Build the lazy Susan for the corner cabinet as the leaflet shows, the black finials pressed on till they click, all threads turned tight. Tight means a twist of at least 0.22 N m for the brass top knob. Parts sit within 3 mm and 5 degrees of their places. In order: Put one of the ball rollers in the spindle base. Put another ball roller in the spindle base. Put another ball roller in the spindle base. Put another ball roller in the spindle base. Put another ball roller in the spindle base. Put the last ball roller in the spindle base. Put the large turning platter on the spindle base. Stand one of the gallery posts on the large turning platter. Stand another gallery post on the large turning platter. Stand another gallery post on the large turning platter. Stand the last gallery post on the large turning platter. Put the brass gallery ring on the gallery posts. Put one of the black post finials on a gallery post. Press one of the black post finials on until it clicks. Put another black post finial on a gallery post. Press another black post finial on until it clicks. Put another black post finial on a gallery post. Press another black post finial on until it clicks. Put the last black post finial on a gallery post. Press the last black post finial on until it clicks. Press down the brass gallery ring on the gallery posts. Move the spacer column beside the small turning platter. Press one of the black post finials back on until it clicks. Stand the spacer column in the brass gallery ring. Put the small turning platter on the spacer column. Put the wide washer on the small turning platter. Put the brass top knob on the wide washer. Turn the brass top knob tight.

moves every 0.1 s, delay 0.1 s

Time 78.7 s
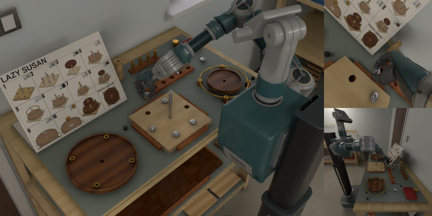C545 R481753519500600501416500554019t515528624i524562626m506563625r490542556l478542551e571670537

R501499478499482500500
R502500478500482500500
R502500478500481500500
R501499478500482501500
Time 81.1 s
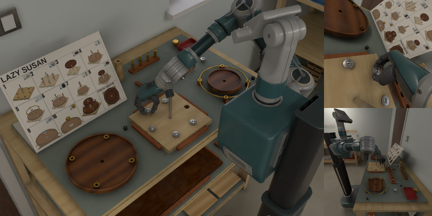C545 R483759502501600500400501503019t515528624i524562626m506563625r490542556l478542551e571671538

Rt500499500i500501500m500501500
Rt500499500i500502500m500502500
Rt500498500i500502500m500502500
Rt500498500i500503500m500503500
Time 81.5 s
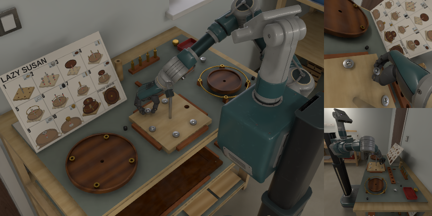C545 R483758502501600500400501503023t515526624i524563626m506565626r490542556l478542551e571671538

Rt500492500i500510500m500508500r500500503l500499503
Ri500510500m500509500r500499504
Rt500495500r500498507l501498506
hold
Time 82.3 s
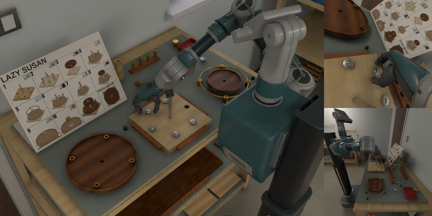C545 R483758502501600500400501503041t515519624i524575626m506575626r490541564l478540557e571671538

R509478512500504500500r500500502
R520486527500507500500
R529495540500510500500
R532499544500511500500e544507509
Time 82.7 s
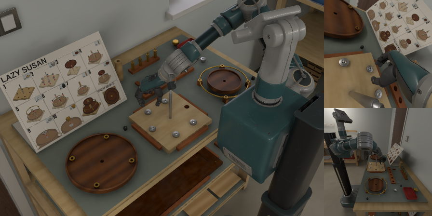C545 R487752508501600500400501508041t515519624i523575626m506575626r490541566l479539560e578665538

R531499544500512500500e545513508
R531500543500512500500e544513505
R531500543501511500500e543516502
R532500543501511499500e541515500
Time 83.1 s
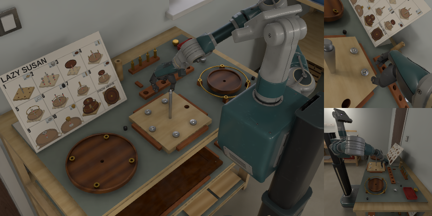C545 R500752527500600499403500525041t515519624i523575626m506575626r490541566l479539560e597669542

R532500544500512499500e537510497
R531499544500512500500e534509496
R531499543501511500500e533514495
R532500544501511500500
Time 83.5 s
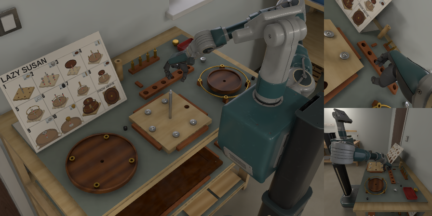C545 R513752546500600499409501541041t515519624i523575626m506575626r490541566l479539560e613674541

R532500543501512500500
R531499543501512500500
R531499543500511500500
R532500544500511500500
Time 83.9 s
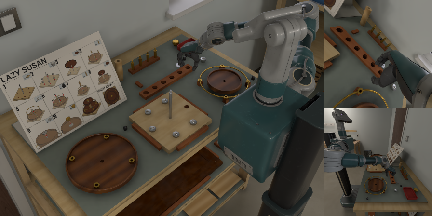C545 R525752563500600500416500554041t515519624i523575626m506575626r490541566l479539560e625679539

R531500543501512500500
R530499541501511500500e507500497
R525501534501509500500e505501498
R517504523501506500500e501503500
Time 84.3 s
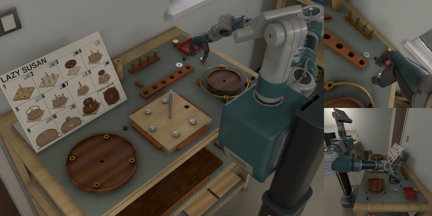C545 R538752582500600500426500567041t515519624i523575626m506575626r490541566l479539560e631680537

R510506511500504499500
R503502504
hold
R500499498
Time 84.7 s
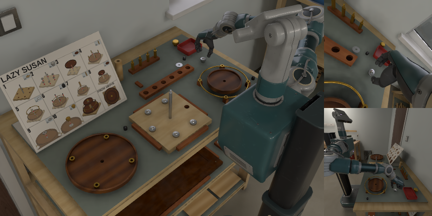C545 R544754592500600500432500573041t515519624i523575626m506575626r490541566l479539560e631681537

hold
hold
hold
R499509498
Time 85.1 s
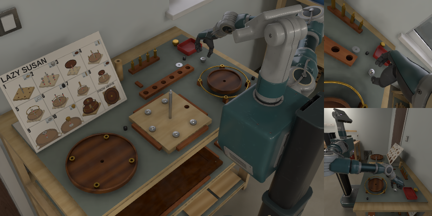C545 R544754592500600500431500573041t515519624i523575626m506575626r490541566l479539560e631681537

R499519497
R500522498
R500518498
R500510498
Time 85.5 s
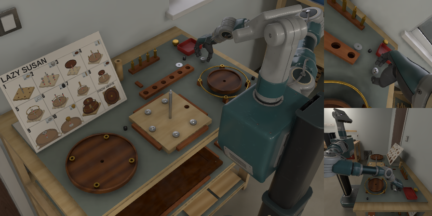C545 R544761591500600500431500573041t515519624i523575626m506575626r490541566l479539560e630683537

hold
hold
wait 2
Rt500505500i500494500m500494500
hold
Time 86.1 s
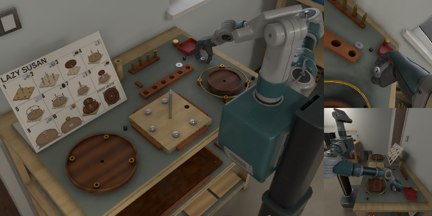C545 R544763591500600500431500573041t515519624i523575626m506575626r490541566l479539560e629683538

Rt500505500i500494500m500494500
Rt500504500i500494500m500494500
Rt500504500i500494500m500494500
Rt500504500i500494500m500494500
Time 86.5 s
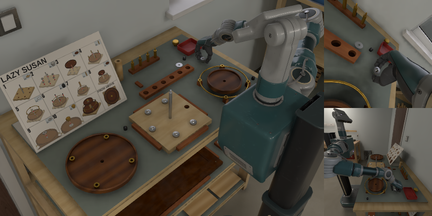C545 R544763591500600500431500573027t515525624i523566626m506567626r490541566l479539560e629683538

Rt500504500i500493499m500494499
Rt499500500i500495500
Rt500507498i500497498m500497498r500500499
Rt501514496i499495498m500495497r500500497l500500498
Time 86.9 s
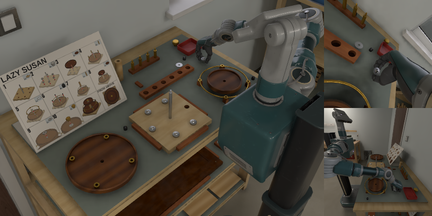C545 R544763591500600500431500573021t515525625i524561626m506562626r490541566l479539560e629683538

Rt502520494i499493497m500493497l501500497
Rt502518495r500500497
R500493498i499491497m499492497r500500497l501501497
R500481498
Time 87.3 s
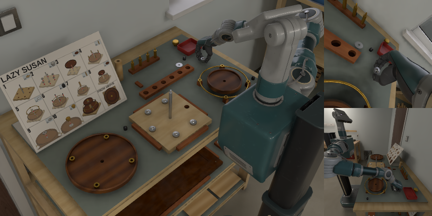C545 R544763591500600500431500573019t515528624i524562625m507563625r490540563l479539557e629683538

R497470491500498500500r500500497l500500498
R494465479500495499500r500500497l500500498
R490471466500491499500
R487483455500488500500r500501497l500501498e509496495
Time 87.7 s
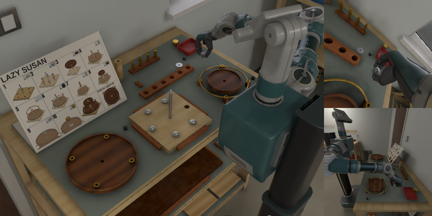C545 R543752588501600500429500571018t515528624i525561625m506562625r490540560l479540554e632681536

R485493450500486500500e507497496
R484497448500485500500e503499498
R484499448500485500500r500501498l500501499e502500499
R484498448500486500500e500499500
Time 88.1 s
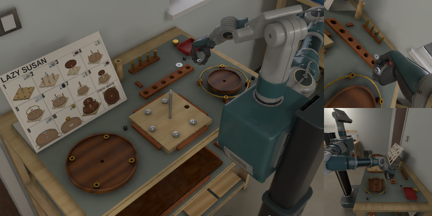C545 R537748568501600501417500556018t515528624i525561625m506562625r490541557l479540552e636680534

R485498447499486500500e498499501
R484497448499485500500e494498503
R484497448499485500500e492497504
R484498448500486500500e489495505
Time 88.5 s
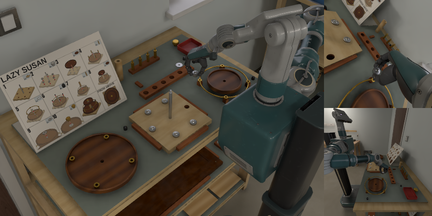C545 R531747544501600500406500534018t515528624i525561625m506562625r490542556l478541551e634679535

R485498448500486501500e486494505
R484498448500486501500e482495507
R485502450499486500500e478497508
R487510454499487500500e475500508
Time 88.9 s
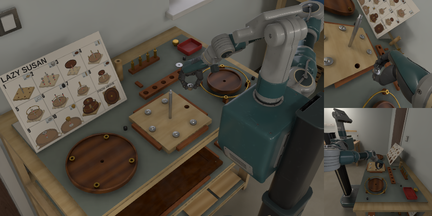C545 R525746522500600501401500514018t515528624i525561625m506562625r490542556l478541551e628677537

R490517466499491500500
R495521482500495500500
R499517494
R500508498
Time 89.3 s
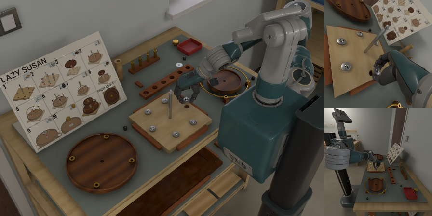C545 R521753511500600500400500503018t515528624i525561625m506562625r490542556l478541551e618678540

hold
hold
hold
R500500499
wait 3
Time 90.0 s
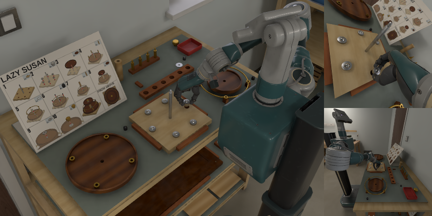C545 R521755511500600500400500503018t515528624i525561625m506562625r490542556l478541551e618679541

R501503498
R502507498
R502509498
R501508499
R500505499
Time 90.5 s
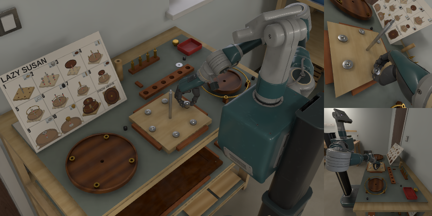C545 R522757511500600500400500503018t515528624i525561625m506562625r490542556l478541551e618681541

Ri497491497r499501500l500501499
hold
hold
hold
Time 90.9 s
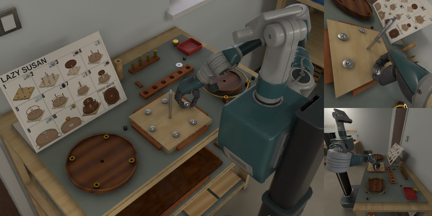C545 R522759511500600500400500503018t515528624i524561625m506562625r490542556l478542551e618682541

Rt501508498i499495499m500496499
Rt500501500i501500500m501500500
Rt500499500i500501500m500501500
Rt500498500i500501500m500502500
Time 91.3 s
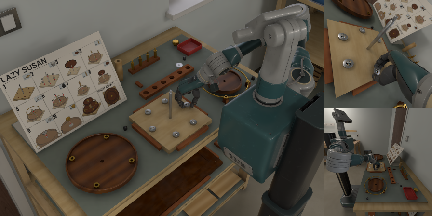C545 R522759511500600500400500503020t516528624i523562626m506563626r489543556l478542551e618682541

Rt500498500i499502500m499502500
Rt500497500i500503500m500503500
Rt500492500i500510500m500509500r500498503l500500502
Rt500492500i500510500m501509500r501497504l501498505
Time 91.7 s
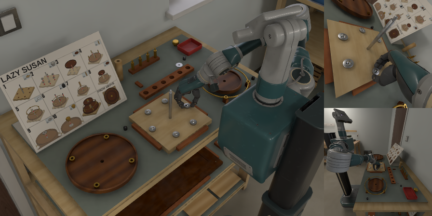C545 R522759511500600500400500503025t515525624i523565626m505566626r489543556l478542551e618682541

Rr501498506l501496505
Rt500498500i500503500l501498504
Rr500499503
Rr500500502l500500502
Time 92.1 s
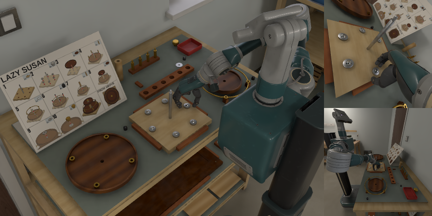C545 R522759511500600500400500503041t515518624i523574626m506574626r490540562l479539556e618682541

R500494499r500500502
R500484498r500500502l500500502
R499472498
R499462498r500500502l501500502
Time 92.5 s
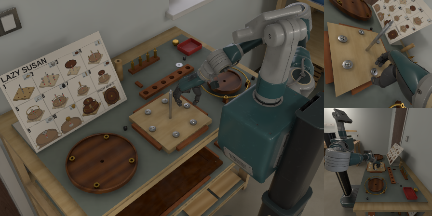C545 R522754511500600500400500503041t515518624i523575626m506575626r490540565l478539558e618680541

R500457499e508477493
R500457498e508478493
R499463498
R499473498
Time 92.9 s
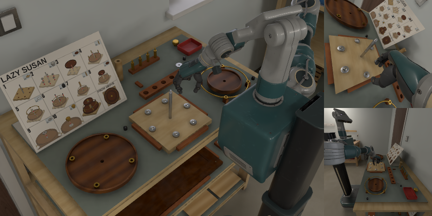C545 R522737511500600500400500503041t515518624i523575626m506575626r491540566l479539560e622671538

R500483499
R500492499
hold
hold
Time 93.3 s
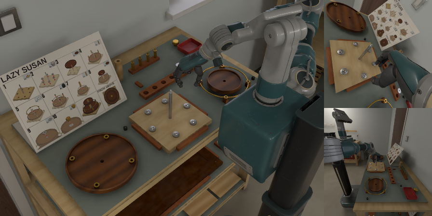C545 R522731511500600500400500503041t515518624i523575626m506575626r491540566l479539560e623669537

hold
hold
hold
R499501499
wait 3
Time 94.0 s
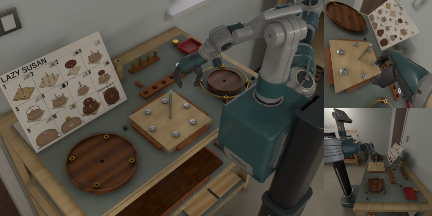C545 R522731511500600500400500503041t515518624i523575626m506575626r491540566l479539560e623669537

B499500500
B494502502
B485507505
B473512508
B462517511
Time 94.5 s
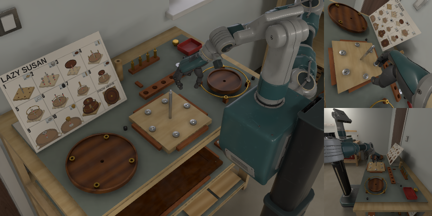C545 R522732507500600500400500502041t515518624i523575626m506575626r491540566l479539560e623669535

R501498496 B453521513
B447524515
B442525517
B439526518
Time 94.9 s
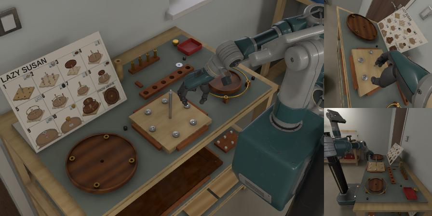C545 R526731483500600500400500498041t515518624i523575626m506575626r491540566l479539560e626669517

B438527518
B440527518
B444525517
B449522515
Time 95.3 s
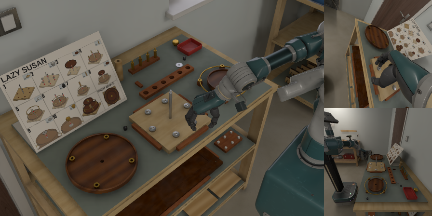C545 R533731453500600500400500493041t515518624i523575626m506575626r491540566l479539560e630669493

B456519513
B465515511
B475511508
B486506504
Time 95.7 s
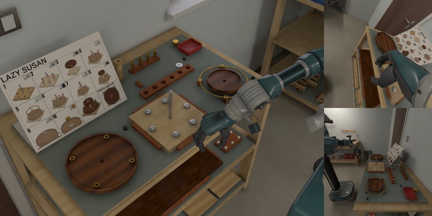C545 R538731434500600500401500489041t515518624i523575626m506575626r491540566l479539560e634669476

hold
hold
hold
hold
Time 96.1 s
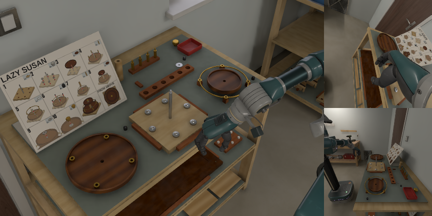C545 R539731432500600500401500489041t515518624i523575626m506575626r491540566l479539560e635669472

hold
hold
hold
hold
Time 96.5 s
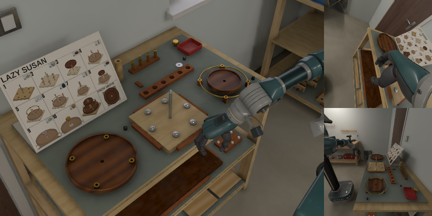C545 R538731432500600500401500488041t515518624i523575626m506575626r491540566l479539560e634669472

Rt500501500
Rt500498501i500504501m500502500
Rt499489502i500514502m500509501r499498510l500500502
Rt500478501i498520501m499520501r498508536l501499522
Rt500474498i498525497m498525500r495541554l497520545
Rt500480497i498518497m498523499r498565543l493555542
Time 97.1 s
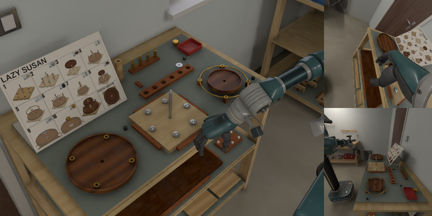C545 R538731432500600500401500488055t515512626i523584627m506580626r490538572l479539561e635669472

Rr499558519l490562521
Rm499506499r501527502l496541501
Rr500512498l500517495
R500498498t500502500i500494501m500498499r500500499l501489503
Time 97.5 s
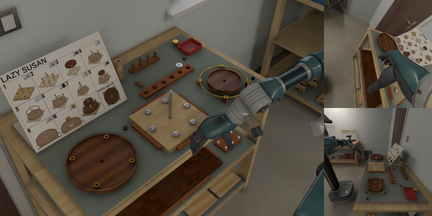C545 R538731432500600500401500488096t515488623i521606624m504606626r487602623l471596606e635669472

R499490498500502500500t500507501i500489501m500492499r500494499l501491504
R498481498500504500500t500512501i500486501m500488500r500489500l500490503
R494483497500510500500t500515501i500488500m500487500r500488500l500493500
R490492496500516500500t500513500i500488500m500487500r500488500l500491500
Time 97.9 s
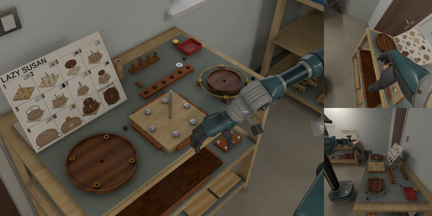C545 R538729432500600500400500490091t515492624i521597625m504601625r487599622l473588610e634667472

R488500496500519500500t500513500i500489500m500488500r500488500l500493499
R488503496500519500500t500513500i500488500m500488500r500488500l500492499
R489504496500519500500t500512500i500488500m500488500r500488500l500497500e476489499
R489504496500519500500t500510500i500489500m500488500r500488500l500496500
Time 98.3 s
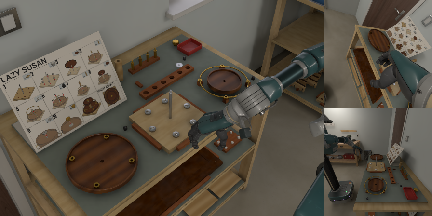C545 R534726431500600500401500513059t515509624i521582626m504585625r487584622l473579609e626663472

R488504496500520500500t500509500i500494500m500490500r500495500l500496500
R488504496500520500500t500503500i500497500m500495500r500495500
R488504497500519500500t500503500m500497500l500498500
R489504497500519500500i500498500m500499500
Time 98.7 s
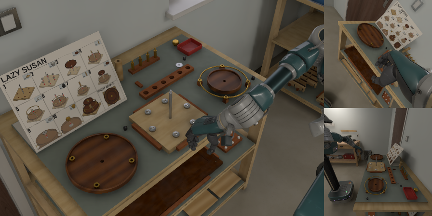C545 R528728430500600500410500544033t515522624i521570626m504571625r487572622l473572609e613659470

R489504496500519500500t501507499i500495499m500498500
R488504496500520500500t500501500i500499500m500499500
R488504496500519500500i500501500e469493489
R488504496500519500500t500498500
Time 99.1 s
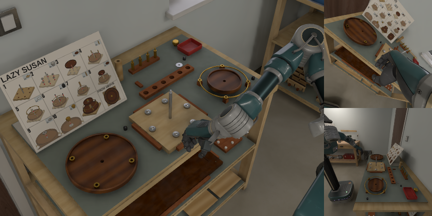C545 R524730429500600500426500568027t515526624i521566625m504569625r487570622l473572609e600657467

R489504496500519500500
R489504496500520500500
R489504497500520500500
R489504497500519500500
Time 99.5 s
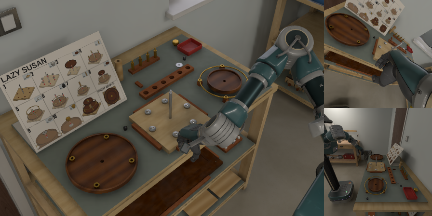C545 R519731428500600499445500584030t515524624i521569625m504569625r487570622l473572609e587656462

R489504497500519500500
R488504496500519500500
R488505496499519500500
R489504497499519501500
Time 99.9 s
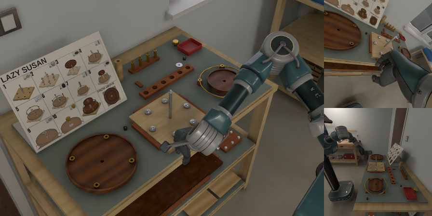C545 R514733427499600500475500597030t515524624i521569625m504569625r487570622l473572609e577657457

R489504497499519501500
R489504496500519501500
R489504496500520501500
R489504497499520502500
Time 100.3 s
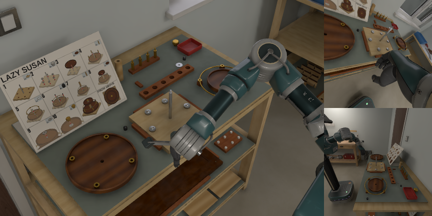C545 R509735426498600499503501600030t515524624i521569625m504569625r487570622l473572609e569660452

R489504498499519502500
R489505497499519502500
R489505496499519502500
R489504496499519502500
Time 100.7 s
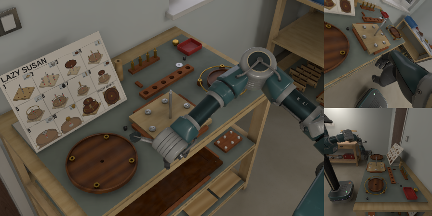C545 R504737425495600499531503595030t515524624i521569625m504569625r487570622l473572609e562664447

R489504497499519502500
R489504497499519502500
R489504497499519503500
R489504497499519503500
